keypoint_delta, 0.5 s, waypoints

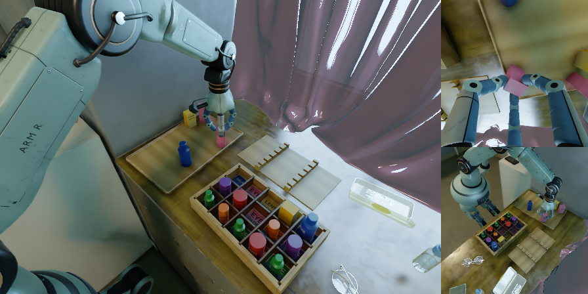R -13 498 623, 0 100 0, -7 0 100, 29, tips 0 -22 146, 20 11 146, -19 11 146. Base. Camera 573, -2 68 73, 100 3 0

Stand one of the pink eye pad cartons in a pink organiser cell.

R504453488499500516499500486t500504498i492497497m509495496 B500500500
